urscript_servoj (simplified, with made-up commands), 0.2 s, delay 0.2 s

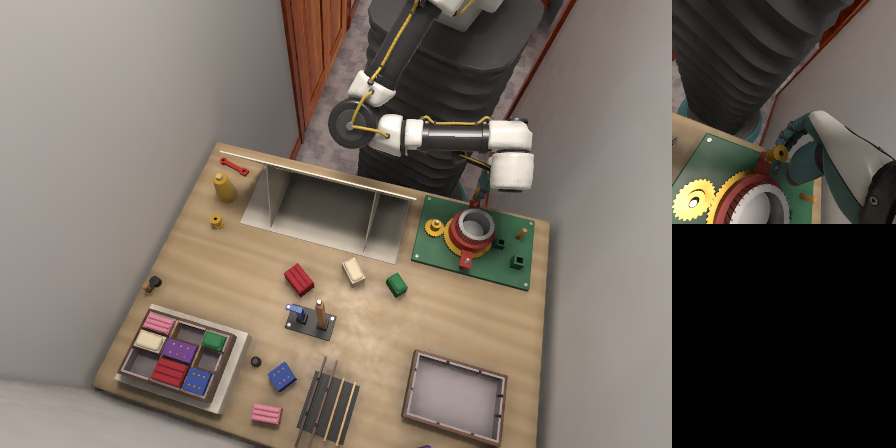R joints -20 42 128 70 -89 -71, 236 -261 111, 1 -10 -100, -14 98 -10, 20, tips 15 29 124, 24 64 126, 6 64 125, -10 43 56, -22 42 51. Torso joints 448. Base. Camera 229 -874 953, -25 36 -90, 83 56 -1
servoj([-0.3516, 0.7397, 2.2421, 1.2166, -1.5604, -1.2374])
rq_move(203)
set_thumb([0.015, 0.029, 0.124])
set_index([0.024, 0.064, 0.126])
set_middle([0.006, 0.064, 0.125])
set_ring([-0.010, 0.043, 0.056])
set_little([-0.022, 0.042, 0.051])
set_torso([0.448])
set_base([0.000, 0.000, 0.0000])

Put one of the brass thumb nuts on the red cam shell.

servoj([-0.3474, 0.7395, 2.2367, 1.2161, -1.5628, -1.2395])
rq_move(243)
set_thumb([0.016, 0.045, 0.119])
set_index([0.022, 0.054, 0.123])
set_middle([0.006, 0.057, 0.122])
set_ring([-0.010, 0.043, 0.055])
set_little([-0.021, 0.042, 0.051])
